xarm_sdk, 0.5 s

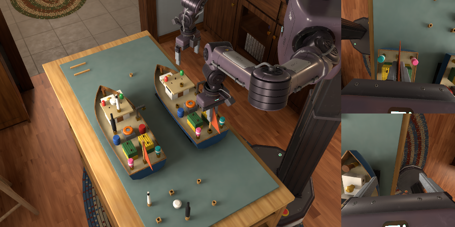R 500 -148 133, 0 0 -100, -60 -80 0, 110. L 367 243 174, -4 6 -100, 79 61 0, 7. Base. Camera 382 1089 1135, 11 -66 -75, -99 -15 -1
right.set_servo_cartesian([500.3, -148.2, 132.9, -179.9, 0.2, -37.2])
right.set_gripper_position(850)
left.set_servo_cartesian([366.5, 243.0, 174.1, 179.8, -3.9, 127.7])
left.set_gripper_position(56)
base.move(0.0, 0.0, 0.0)

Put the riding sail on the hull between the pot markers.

right.set_servo_cartesian([500.6, -147.8, 132.4, -180.0, 0.2, -37.2])
left.set_servo_cartesian([367.1, 242.9, 155.9, 179.8, -3.9, 127.7])
left.set_gripper_position(0)
base.move(0.0, -0.2, 0.0)
